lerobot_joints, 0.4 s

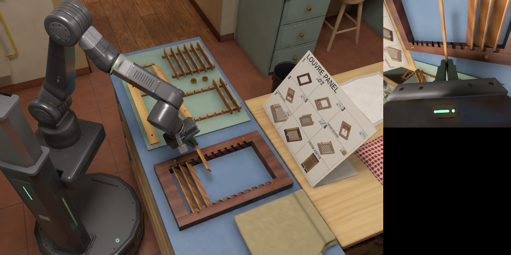R joints 92 32 85 29 46 32, 60 -549 990, 34 -35 -87, -54 69 -48, 5. Torso joints 451. Base. Camera -695 -747 2001, 62 17 -76, 27 -96 0
{"j1.pos": 92.1, "j2.pos": 32.3, "j3.pos": 84.6, "j4.pos": 29.1, "j5.pos": 45.8, "j6.pos": 31.8, "grip.pos": 4, "t1.pos": 451.5, "forward.pos": 0.0, "left.pos": 0.0, "turn_left.pos": 0.0}

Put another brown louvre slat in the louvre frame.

{"j1.pos": 106.8, "j2.pos": 35.2, "j3.pos": 81.4, "j4.pos": 42.6, "j5.pos": 51.7, "j6.pos": 10.0, "grip.pos": 0, "t1.pos": 451.4, "forward.pos": 0.0, "left.pos": 0.0, "turn_left.pos": 0.0}
